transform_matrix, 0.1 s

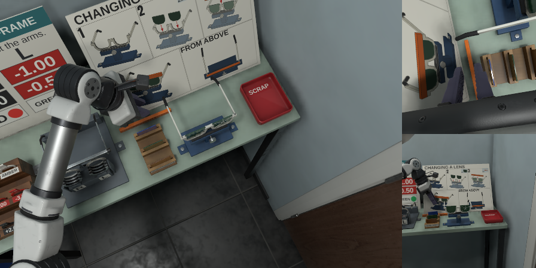R 860 -71 89, 5 -41 -91, -99 -12 0, 19. Camera 505 -102 880, 30 -10 -95, -31 -95 1
matrix: 0.108 -0.993 0.050 0.860 -0.905 -0.119 -0.408 -0.071 0.411 -0.001 -0.912 0.089; gripper: 0.019

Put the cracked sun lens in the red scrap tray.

matrix: 0.115 -0.992 0.054 0.852 -0.904 -0.127 -0.407 -0.087 0.411 -0.002 -0.912 0.134
